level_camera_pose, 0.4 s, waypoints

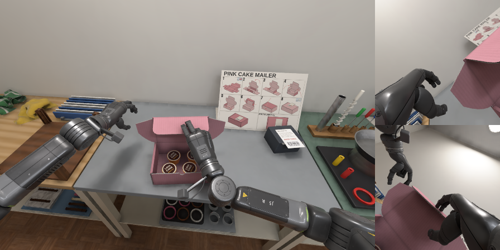R 7 430 425, -21 42 88, -30 -89 35, 56, tips 15 13 124, 24 85 123, 6 84 123, -10 40 63, -22 40 55. L -227 429 520, 18 81 56, -25 59 -77, 52, tips 15 -13 125, 24 -80 125, 6 -80 126, -10 -40 66, -21 -39 60. Base. Head -3 39. Camera 1381, 0 66 75, 100 0 0
R502608356479542588470411535056t500500500i500500500m500500500r500500500l500500500 L443607380518581556475559423052t500500500i500500500m500500500r500500500l500500500 B500500500 E500500

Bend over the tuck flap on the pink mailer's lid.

R502613358490542590465414536059t500500501i497502500m500502501r500500503l500500503 Lm500499500r500499499l501500499
